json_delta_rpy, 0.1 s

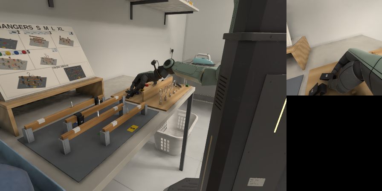R 369 421 36, -36 61 -71, 86 50 0, 5, tips 20 39 149, 21 74 150, 8 52 86, -13 49 76. Base. Camera -544 335 346, 93 3 -36, 3 -100 2

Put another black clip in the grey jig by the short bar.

{"arm": {"position": {"x": 0.2, "y": 0.2, "z": 8.2}, "rotation": {"roll": 0.7, "pitch": -0.3, "yaw": -0.5}, "grip": 0.00, "thumb": {"thumb_x": 0.2, "thumb_y": 0.9, "thumb_z": -1.2}, "index": {"index_x": 0.2, "index_y": -1.8, "index_z": -1.1}, "middle": {"middle_x": 0.0, "middle_y": -0.5, "middle_z": -1.7}}}
